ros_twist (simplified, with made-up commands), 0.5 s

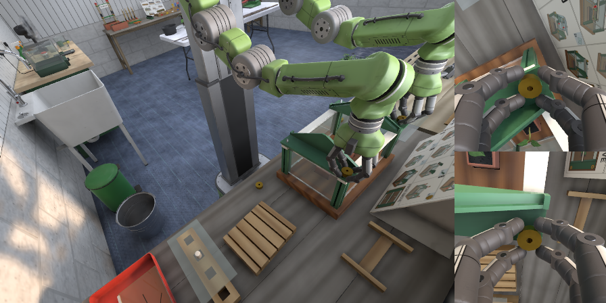R 616 -155 201, 0 0 -100, 99 11 0, 10, tips 18 -14 147, 18 12 146, -18 14 147, -18 -13 146. L 619 147 205, 0 0 -100, 88 -47 0, 14, tips 19 15 146, 18 -15 147, -18 -14 146, -18 14 147. Base. Camera 751 -569 661, -64 36 -68, 61 77 -17

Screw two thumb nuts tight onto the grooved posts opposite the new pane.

right_twist: {linear: {x: 0.000, y: 0.001, z: 0.000}, angular: {x: 0.01, y: 0.00, z: 1.73}}
right_gripper: {position: 0.014}
right_thumb: {thumb_x: 0.000, thumb_y: 0.000, thumb_z: 0.000}
right_index: {index_x: 0.000, index_y: -0.007, index_z: -0.001}
right_middle: {middle_x: 0.000, middle_y: 0.000, middle_z: 0.000}
right_ring: {ring_x: 0.000, ring_y: 0.006, ring_z: -0.001}
left_twist: {linear: {x: 0.001, y: 0.001, z: 0.050}, angular: {x: 0.00, y: 0.00, z: 0.00}}
left_gripper: {position: 0.016}
left_thumb: {thumb_x: -0.001, thumb_y: -0.002, thumb_z: 0.000}
left_index: {index_x: 0.000, index_y: -0.003, index_z: 0.000}
left_middle: {middle_x: 0.000, middle_y: 0.005, middle_z: 0.000}
left_ring: {ring_x: 0.000, ring_y: 0.000, ring_z: 0.000}
cmd_vel: {linear: {x: 0.000, y: 0.000}, angular: {z: 0.000}}
